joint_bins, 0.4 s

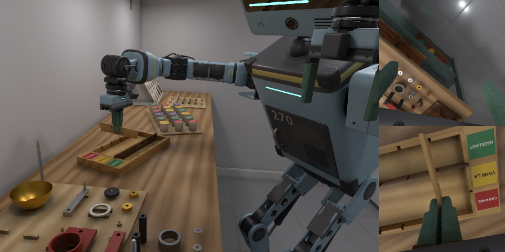R joints 124 36 -87 69 -90 94 -95, 636 -277 117, 1 1 -100, 78 63 1, 3. L joints 18 127 42 114 132 -94 44, 385 311 327, 0 0 -100, 0 100 0, 110. Torso joints 340. Base. Camera 813 594 421, -44 -84 -31, -89 45 5

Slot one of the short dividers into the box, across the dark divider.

120 126 129 120 132 125 121 0 128 128 128 128 128 128 128 255 128 128 128 128
